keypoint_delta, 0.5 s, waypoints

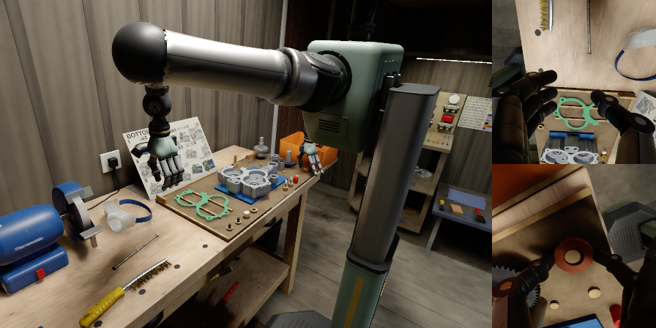R 343 596 1339, 0 100 -1, 54 -1 -84, 48, tips 0 -34 145, 23 97 134, 0 32 147, -23 97 134. L -236 400 762, 1 100 0, -79 1 61, 42, tips 0 31 144, 23 -30 146, 0 -29 146, -23 -29 146. Base. Camera 632, 2 40 92, 100 -4 0

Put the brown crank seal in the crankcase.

R477453488505499485498499517t500506499i500496503m500491498r500492505 L500500500497500502504500497t500501500i500500500m500500500r500500500 B500500500
